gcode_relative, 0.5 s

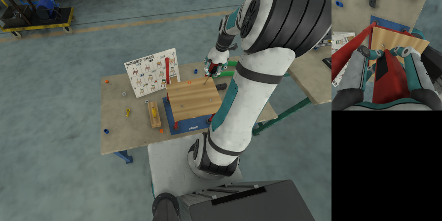R 514 -204 431, 0 0 -100, -77 64 0, 40, tips 0 -27 146, 27 -10 148, 16 23 145, -9 27 145, -25 -3 145. Base. Head -12 62. Camera 10 173 1032, 46 -10 -88, -21 -98 0

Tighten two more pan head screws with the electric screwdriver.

G91 G1 X-81.1 Y1.2 Z-4.8 A0.9 B0.0 C-6.4 S22.7
M100 (index) 0.1 -0.4 -1.4
M100 (middle) 2.0 -0.2 0.5
M100 (little) -0.8 0.5 -0.5
M100 (base) -0.2 -0.2 0.0
